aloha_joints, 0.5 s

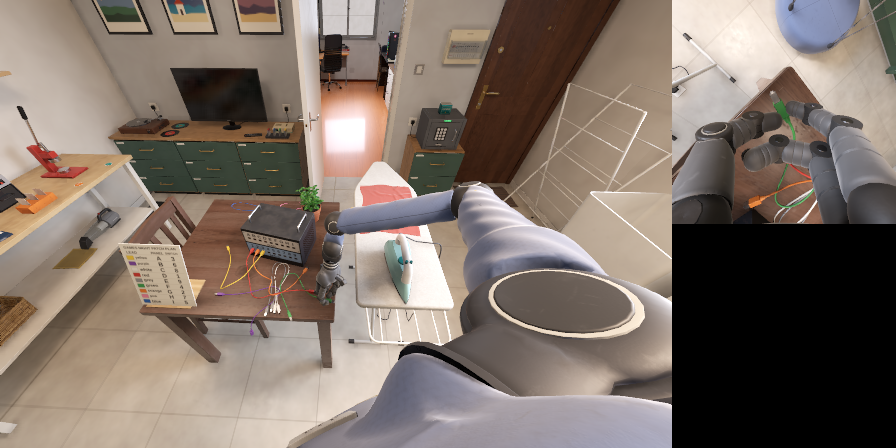R joints 54 54 -85 102 -66 -10 31, 579 -291 810, -14 22 -96, -16 96 24, 0, tips 0 -14 167, 15 11 176, -15 -25 119. Torso joints 910. Base. Camera 126 -53 1730, 61 -39 -69, -54 -84 0
[0.947, 0.946, -1.490, 1.784, -1.156, -0.178, 0.545, 0.00, 0.000, -0.014, 0.167, 0.015, 0.011, 0.176, -0.015, -0.025, 0.119, 0.910, 0.000, 0.000, 0.000]

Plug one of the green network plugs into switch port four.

[1.088, 0.966, -1.556, 1.897, -1.307, -0.113, 0.336, 0.00, 0.000, -0.006, 0.163, 0.015, -0.002, 0.171, -0.015, -0.025, 0.119, 0.911, 0.000, 0.000, 0.000]
